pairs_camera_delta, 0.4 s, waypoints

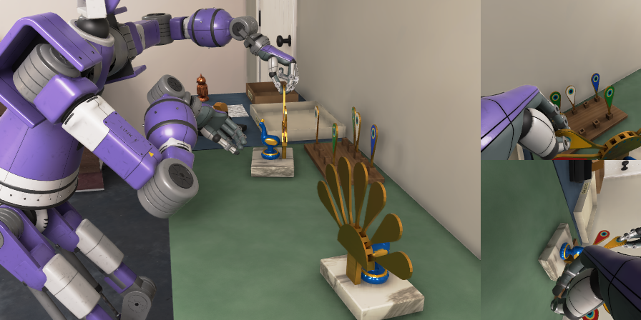R -14 -27 1294, 69 71 -11, 34 -19 92, 4, tips 15 37 124, 21 56 125, 4 56 125, -12 57 122. L 128 -205 1494, 8 100 0, -99 8 10, 0, tips 15 -39 124, 24 -53 125, 5 -53 125, -10 -43 56. Base. Camera 1371, -2 -93 -36

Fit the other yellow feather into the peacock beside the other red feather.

R: position x=+0 y=+0 z=-1 grip=+1 thumb thumb_x=+0 thumb_y=+0 thumb_z=+0 index index_x=+1 index_y=+0 index_z=+1 middle middle_x=+0 middle_y=+1 middle_z=+0 | L: position x=-1 y=+14 z=-6 rotation rx=+0.0 ry=+0.0 rz=+0.3 thumb thumb_x=+4 thumb_y=-20 thumb_z=-8 index index_x=-2 index_y=+9 index_z=-4 middle middle_x=+0 middle_y=+10 middle_z=-5 ring ring_x=+0 ring_y=+0 ring_z=+0 | base forward=+0 left=+0 turn_left=+0.0
